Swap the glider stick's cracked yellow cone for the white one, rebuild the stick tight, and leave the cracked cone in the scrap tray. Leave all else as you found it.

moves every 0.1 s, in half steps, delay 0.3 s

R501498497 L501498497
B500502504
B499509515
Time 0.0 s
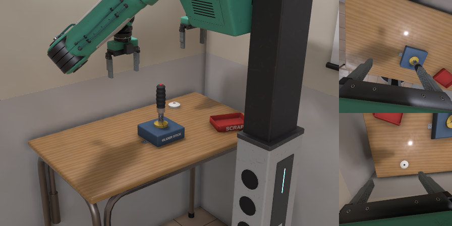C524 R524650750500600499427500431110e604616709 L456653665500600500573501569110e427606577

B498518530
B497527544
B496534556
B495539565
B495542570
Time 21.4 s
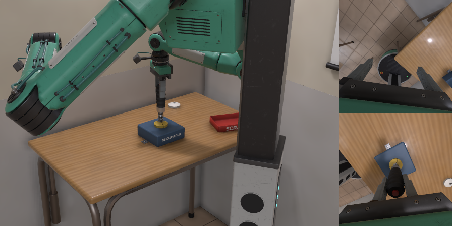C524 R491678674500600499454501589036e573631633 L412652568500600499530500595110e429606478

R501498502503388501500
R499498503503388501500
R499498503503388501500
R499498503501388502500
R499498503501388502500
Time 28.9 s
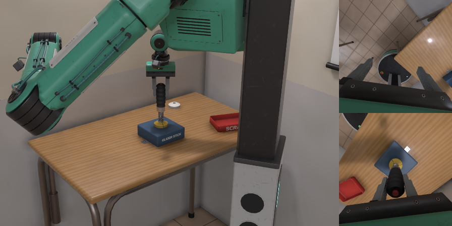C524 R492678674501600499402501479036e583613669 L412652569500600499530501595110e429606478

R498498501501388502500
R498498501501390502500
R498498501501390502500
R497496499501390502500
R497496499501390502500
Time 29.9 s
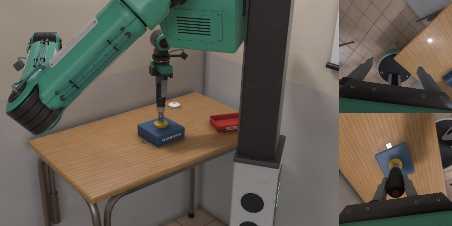C524 R492678675500600500562500421036e571583701 L412652569500600499530501595110e429606478

R500492496498388501500
R502492495500396500500
R502492495500410500500
R503494496500436500500
R503496496498470501500
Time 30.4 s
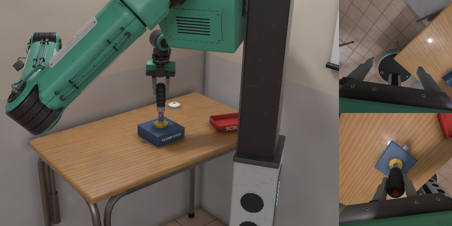C524 R491677675500600500600500501036e567577706 L412652569500600499530501595110e429606478

hold
hold
hold
R503482496
R500468500
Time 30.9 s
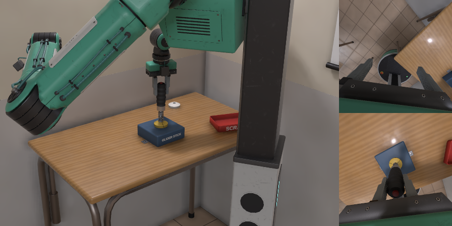C524 R491677675499600500592501538036e565574708 L412652569500600499530501595110e429606478

R490458514
R477460530
R464480544
R456512550
R454546554
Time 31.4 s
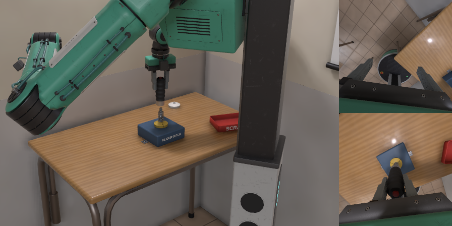C524 R489669678499600499593501538036e564569710 L412652569500600499530501595110e429606478

R454568558
R455578557e466580470
R456582554
R465584541
R475584529
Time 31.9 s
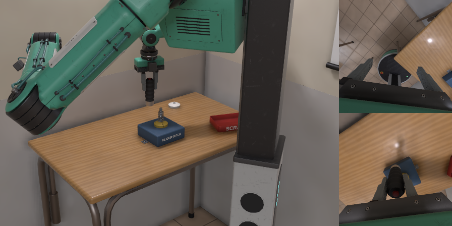C524 R478680692500600499593501538036e560579707 L412652569500600499530501595110e429606478

R489576513
R497564504
R502542499
R502520499
R501506497
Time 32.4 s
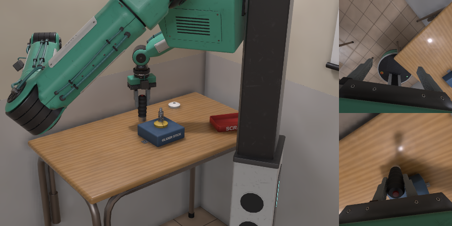C524 R471704700500600499593501538036e549598698 L412652569500600499530501595110e429606478

hold
hold
R501500497500500500519
hold
hold
hold
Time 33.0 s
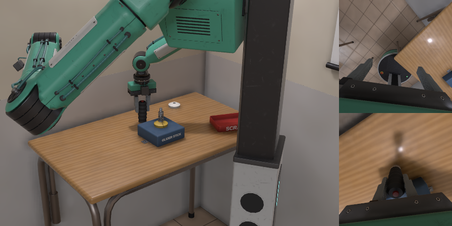C524 R471707700500600499593500538036e548600697 L412652569500600499530501595110e429606478

R502488499
R502476499
R501454497
R503430496
R507420492
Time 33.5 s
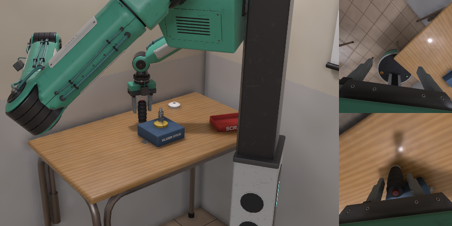C524 R471707700500600499593500538055e548599697 L412652569500600499530501595110e429606478

R516434483
R529454465
R546470442
R560480424
R567488416
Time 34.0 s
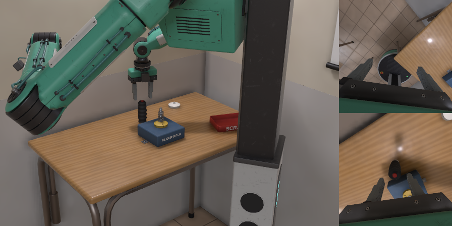C524 R472691699500600500593501538055e554590703 L412652569500600499530501595110e429606478

R563496422
R552506435
R536524456
R518550475
R504564491
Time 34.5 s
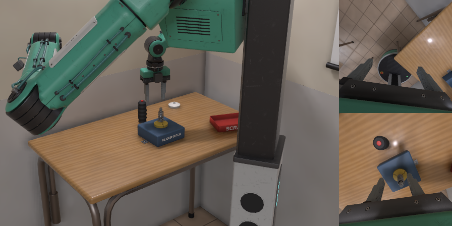C524 R488686679499600500593501538055e564583704 L412652569500600499530501595110e429606478

R501560497
R502544499
R501526497
R501512497
hold
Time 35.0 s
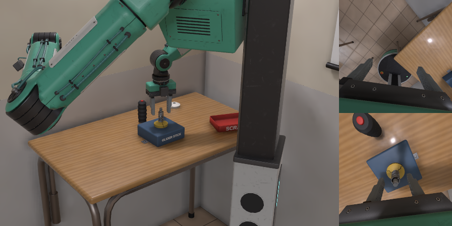C524 R491700675500600499593500538055e563592699 L412652569500600499530501595110e429606478

hold
hold
R502498499500500500462
hold
hold
hold
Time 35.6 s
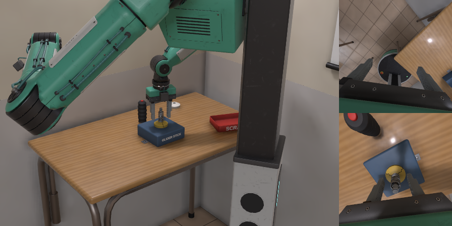C524 R491703675500600499593500538055e563593699 L412652569500600499530501595110e429606478

hold
hold
R501492497501502502500
R501478497501508502500
R501456497500516500500
R502434499502524499500
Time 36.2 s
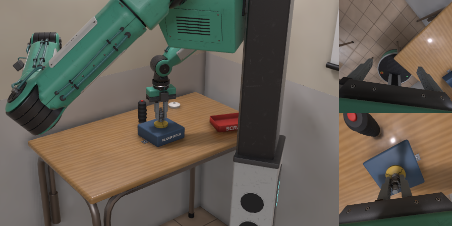C524 R491703675500600499593500538021e563593699 L412652569500600499530501595110e429606478

R501422497502528499500e514464518
R501418497500530500500e514460518
R491434491499528498500
R475460482499528498500
R454494472500528500500
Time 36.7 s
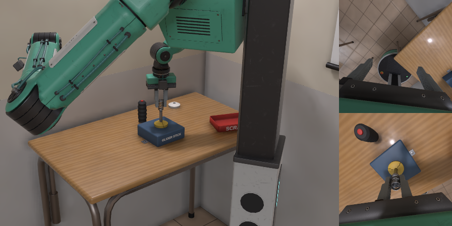C524 R491688675499600500598501519021e566586702 L412652569500600499530501595110e429606478

R439526464501530502500
R435552462501530502500
R435568462500528500500
R435574462500528500500
R438574463501528502500
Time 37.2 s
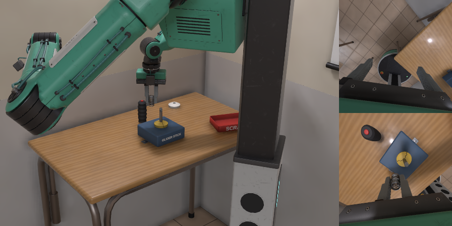C524 R479687668500600500599500490021e560597696 L412652569500600499530501595110e429606478

R443578464501528502500
R450582470501528502500
R464576478501526502500
R480562488501522502500
R493542495500516500500
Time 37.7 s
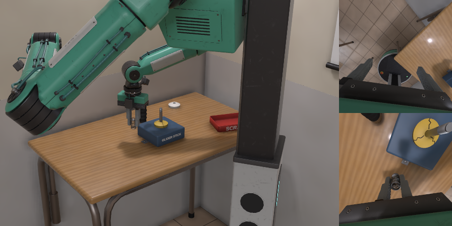C524 R462709659500600500593500464021e546618679 L412652569500600499530501595110e429606478

R499524498500508500500
R500510500
R502504499
hold
hold
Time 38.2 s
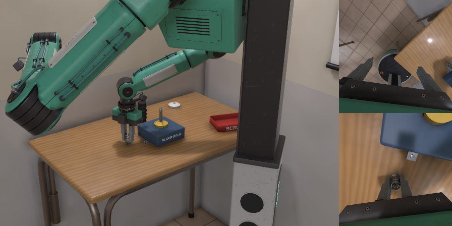C524 R460720657500600500588500453021e541623672 L412652569500600499530501595110e429606478

R502500499500500500540
R502500499500500500540
R502498499500500500540
R502496499500500500525
hold
hold
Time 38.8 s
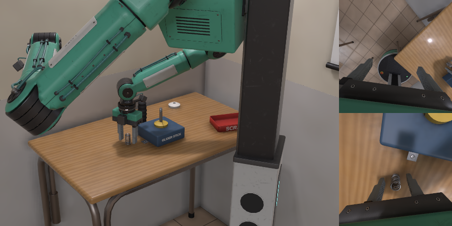C524 R459720657500600500588500453062e541623672 L412652569500600499530501595110e429606478

R502490499501508502500
R502476499501522502500
R502454499500532500500
R507428501500534500500
R520412508500534500500
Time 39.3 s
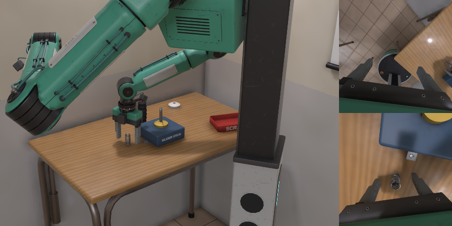C524 R460718657499600500584501446078e543623672 L412652569500600499530501595110e429606478

R540410520500536500500e555478523
R558414529500536500500e566472527
R564416532499534498500e568464530
R567428533499534498500
R570454535500536500500
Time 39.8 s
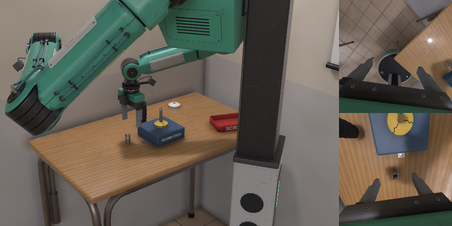C524 R465699660499600500565501424078e552619676 L412653569500600499530501595110e429606478

R577478539500536500500
R578494541500534500500
R565512534500534500500
R542534521500536500500
R518558509499534498500
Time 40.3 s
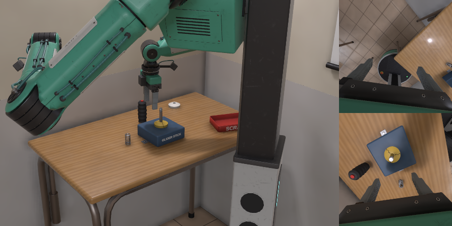C524 R483686670499600500538500407078e571609682 L412652569500600499530501595110e429606478

R505576502502534499500
R499578498502534499500
R501570497500534500500
R502548499500534500500
R502530499501536502500
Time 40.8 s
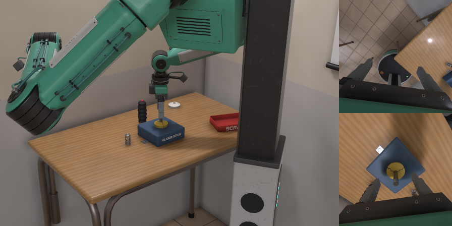C524 R491702675500600500503500400078e577613673 L412652569500600499530501595110e429606478

R501512497501528502500
R501504497
hold
hold
hold
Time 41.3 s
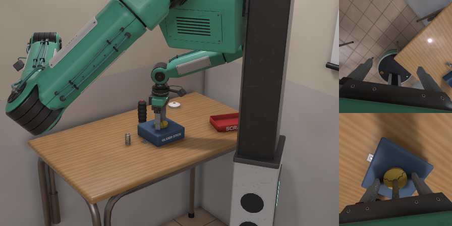C524 R491710674500600500478500403078e576618666 L412652569500600499530501595110e429606478

R502496499502500499473
hold
R502498499500500500500
hold
R502492499500502500500
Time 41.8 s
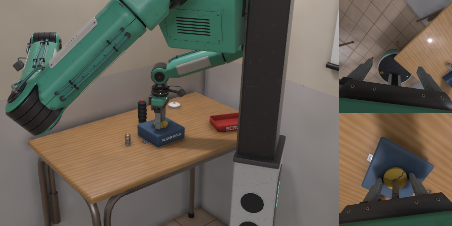C524 R491710675500600501478501403055e576619666 L412652569500600499530501595110e429606478

R502478499500504500500
R502456499500508500500e511494499
R502434499500514500500
R504418498500516500500
R504412498500516500500
R506420499500516500500
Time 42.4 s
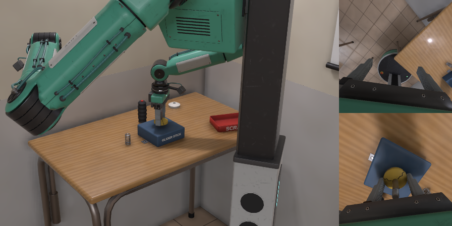C524 R491706675500600500475500403055e578618666 L412652569500600499530501595110e429606478

R515436503500516500500
R534460509500516500500
R560486520500516500500
R582508527500516500500
R594522532500516500500
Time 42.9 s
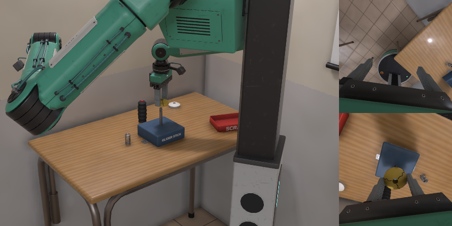C524 R492685675500600500460500408055e583613668 L412652569500600499530501595110e429606478

R595532534500516500500
R595538534500516500500
R594540532500516500500
R594540532502516499500
R594540532502516499500
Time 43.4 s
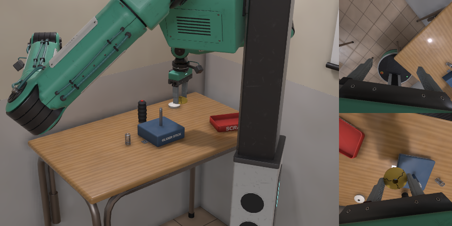C524 R513688683500600500447500415055e599604664 L412652569500600499530501595110e429606478

R594540532502516499500
R592538533500516500500
R592538533500516500500
R592538533500516500500
R587538529502512499500
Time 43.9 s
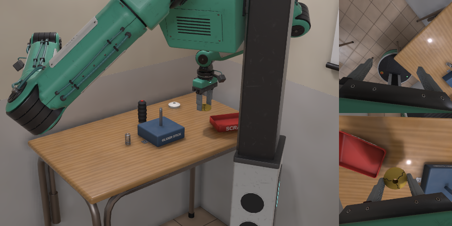C524 R541700693500600500434500425055e611596656 L412652569500600499530501595110e429606478

R569530525502508499500
R546524514
R522514507500502500500
hold
R502498499
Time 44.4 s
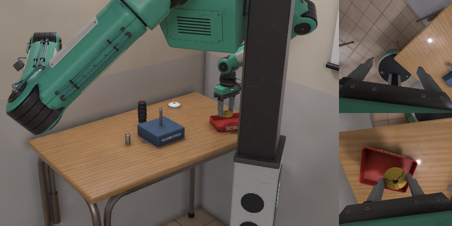C524 R563710701500600500426500433055e614595653 L412652569500600499530501595110e429606478

hold
hold
R503512501
R504528503
R503540501
R503542501
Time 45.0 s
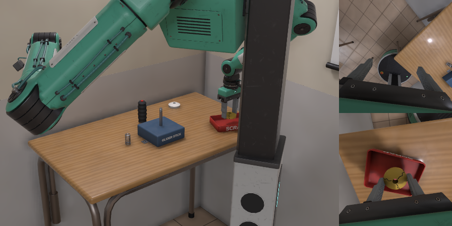C524 R564711702500600500426500433055e613596653 L412652569500600499530501595110e429606478

R504534500
R502520499
hold
hold
R501504497
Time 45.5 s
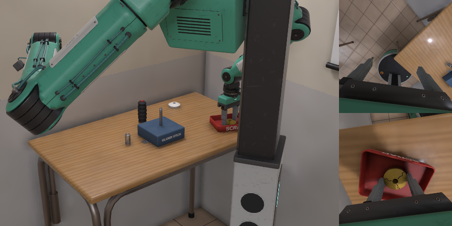C524 R565721703501600500426500433055e608601654 L412652569500600499530501595110e429605478

hold
R501504497501500502515
hold
R501502497500500500500
hold
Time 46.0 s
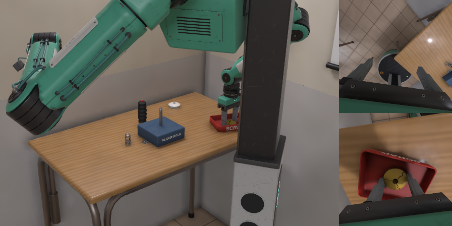C524 R565722702500600500426500433066e608601654 L412653569500600499530501595110e429606478

R501496497
R501486497
R501470497
R499452498500496500500
R496444505
